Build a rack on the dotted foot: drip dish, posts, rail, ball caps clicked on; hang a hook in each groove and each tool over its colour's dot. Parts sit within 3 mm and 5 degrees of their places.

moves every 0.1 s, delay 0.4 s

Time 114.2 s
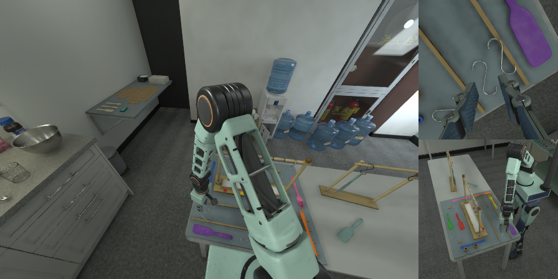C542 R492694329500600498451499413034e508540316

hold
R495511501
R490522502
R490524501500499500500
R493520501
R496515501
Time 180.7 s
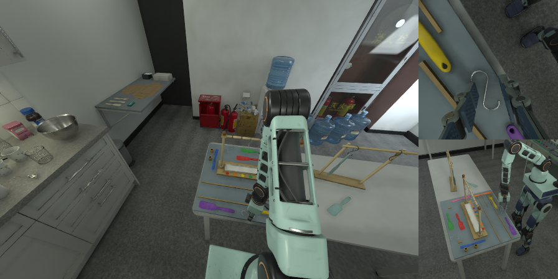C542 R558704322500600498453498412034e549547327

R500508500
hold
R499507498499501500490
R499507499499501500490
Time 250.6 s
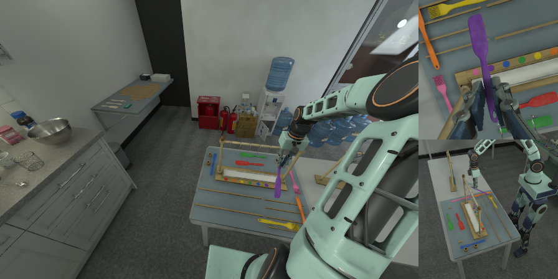C542 R591644362499600496401500517013e574523294

R501506505502500500500
R501506504503500499500
R501507503508500498500
R500508503514500498506
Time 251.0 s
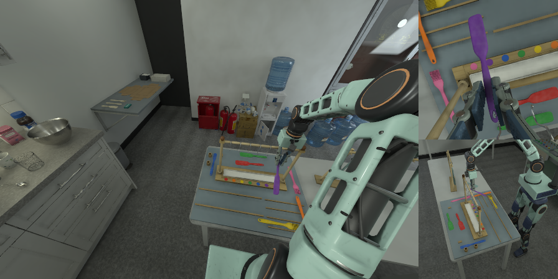C542 R592647366499600496401500517013e576527298

R500508502518500497504
R501507503520500497504
R501507504520500497500
R501506505520500497490
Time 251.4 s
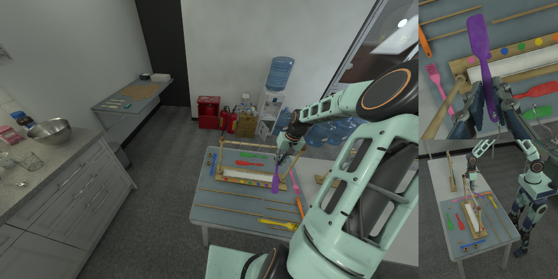C542 R592650368501600505401500517015e576527298

R501506506520500496500
R501505506520500496500
R500505506520499497500
R501505506519500497500
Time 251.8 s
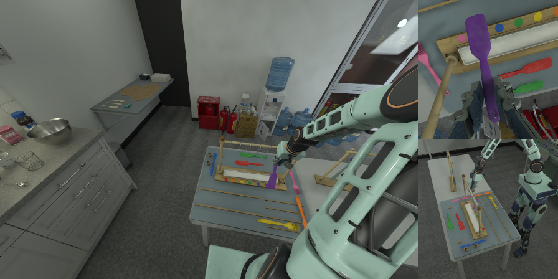C542 R593654370506594534402499517018e576522290

R502504505516500497500
R501502504512500498512
R501500502507500499500
hold
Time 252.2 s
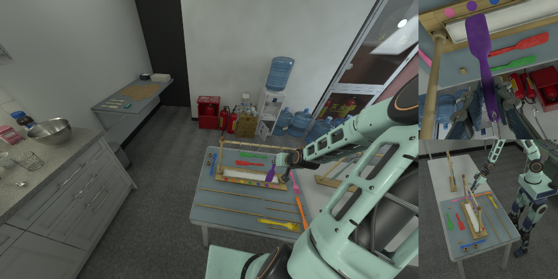C542 R593656372510579561401500517018e578523289

hold
hold
hold
hold
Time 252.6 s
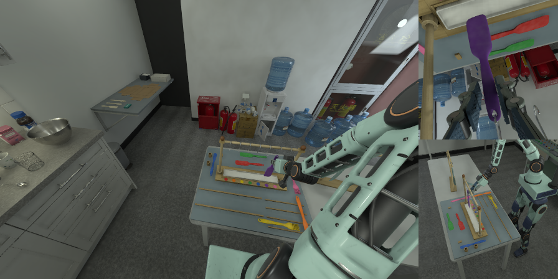C542 R594657373512568572401500517029e583527292

hold
hold
R498492491
R499486482499500500500
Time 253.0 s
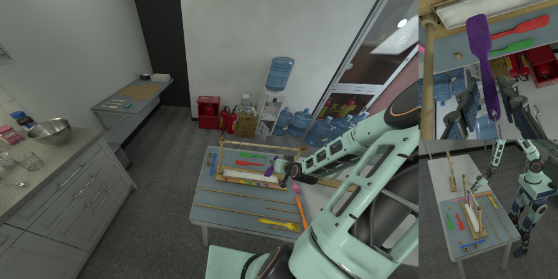C542 R594657373512568572401500517030e583527292

R507493477494500501500
R518508477487500503507
R529525481480500504500
R536537483476499504500
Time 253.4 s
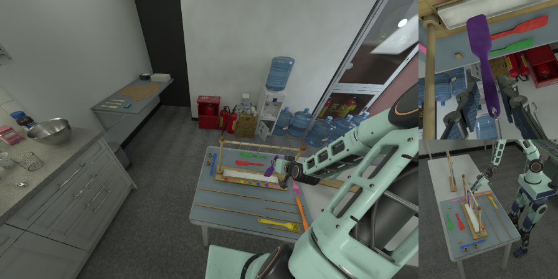C542 R593655370512568572401500517030e582526290

R539541482477499503500
R539541479481500503500
R536539474485500502500
R534538470488500502500
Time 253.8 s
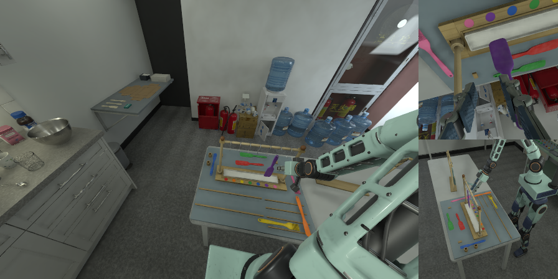C542 R602661362509583555401499517037e584524284

R531536469491500501500
R528533470494500500500
R522525476495501500500
R515516485497501500500
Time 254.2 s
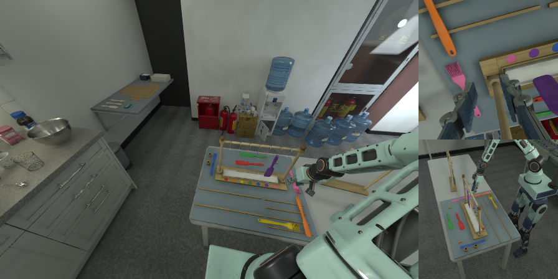C542 R619679352504595530401499516037e601537284

R507508493498500500500
hold
hold
hold
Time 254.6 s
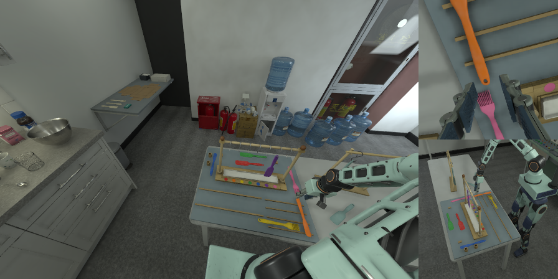C542 R630691340503598521401499517037e610548282

hold
hold
hold
R500510502
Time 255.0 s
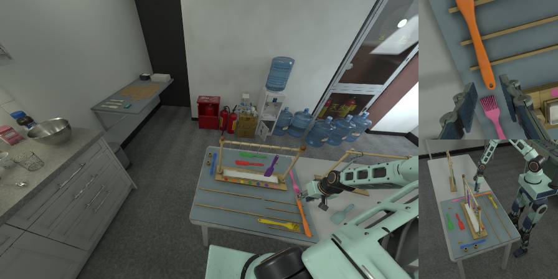C542 R631693339503598520401499516037e612550281

R500519504
R501521505
R501516504
R501512503
R500510502
R500509501
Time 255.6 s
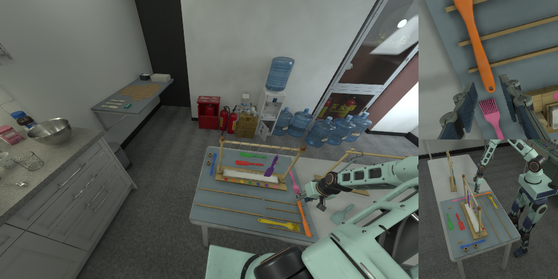C542 R631697340503598520401499516037e613553284

R500507501
R500504501
hold
R500500500
